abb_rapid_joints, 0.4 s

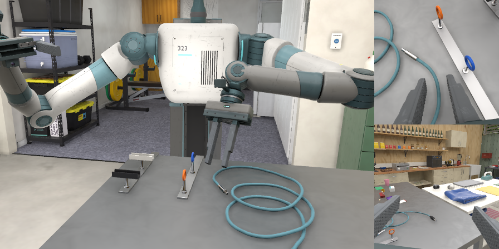R joints 17 53 26 113 -73 64 -19, 582 -409 321, 69 72 -7, 70 -70 -14, 128. L joints 76 33 -86 136 -132 87 75, 523 44 41, 48 -24 -84, -46 -89 0, 36. Torso joints 657. Camera 1343 -31 365, -97 -1 -26, -1 100 1
T_ROB_R: MoveAbsJ [16.6,53.0,25.5,113.1,-73.2,63.7,-18.9], vmax, fine, tool0;
T_ROB_R: g_MoveTo 128.0;
T_ROB_L: MoveAbsJ [76.0,32.7,-86.1,136.1,-132.3,87.1,74.5], vmax, fine, tool0;
T_ROB_L: g_MoveTo 36.1;
Set_torso [656.6];

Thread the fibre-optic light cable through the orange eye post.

T_ROB_R: MoveAbsJ [16.7,52.9,25.4,113.0,-73.1,63.7,-19.0], vmax, fine, tool0;
T_ROB_L: MoveAbsJ [75.6,32.5,-86.4,135.8,-132.6,87.2,74.7], vmax, fine, tool0;
